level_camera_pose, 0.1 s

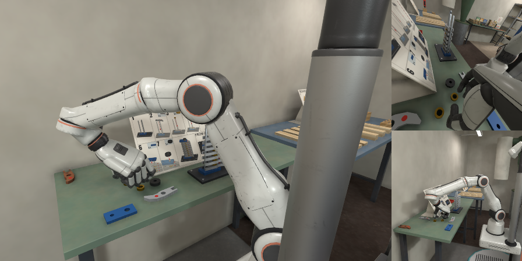R -218 415 694, -2 95 31, 99 6 -11, 23, tips 24 36 154, 24 97 156, 9 62 105, -14 57 94, -30 55 85. Base. Camera 451, 1 30 95, 100 -2 0
R446604423498595531599506489023t500500500i500500500m500500500r500500500l500500500 B500500500

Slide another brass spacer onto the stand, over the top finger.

R450608424498595531599506489023l501501499
